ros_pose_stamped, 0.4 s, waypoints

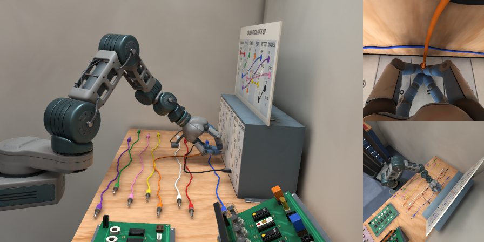R 723 17 57, 75 -26 -60, 63 54 56, 8, tips 0 -18 154, 13 0 154, 0 9 151, -8 0 151. Base. Camera 87 -1054 447, 40 89 -23, 92 -39 6
pose: {position: {x: 0.7233, y: 0.0166, z: 0.0566}, orientation: {x: 0.469, y: 0.762, z: 0.097, w: 0.435}}
gripper: {position: 0.0081}
thumb: {thumb_x: 0.0000, thumb_y: -0.0182, thumb_z: 0.1539}
index: {index_x: 0.0130, index_y: 0.0000, index_z: 0.1535}
middle: {middle_x: 0.0000, middle_y: 0.0089, middle_z: 0.1515}
ring: {ring_x: -0.0083, ring_y: 0.0000, ring_z: 0.1513}
base: {forward: 0.0000, left: 0.0000, turn_left: 0.000}

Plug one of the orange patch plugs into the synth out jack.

pose: {position: {x: 0.7386, y: 0.0097, z: 0.0568}, orientation: {x: 0.468, y: 0.753, z: 0.101, w: 0.451}}
gripper: {position: 0.0000}
thumb: {thumb_x: 0.0000, thumb_y: 0.0071, thumb_z: 0.1391}
index: {index_x: -0.0218, index_y: 0.0000, index_z: 0.1256}
middle: {middle_x: 0.0000, middle_y: -0.0209, middle_z: 0.1276}
ring: {ring_x: 0.0206, ring_y: 0.0000, ring_z: 0.1274}
base: {forward: 0.0001, left: 0.0000, turn_left: 0.000}
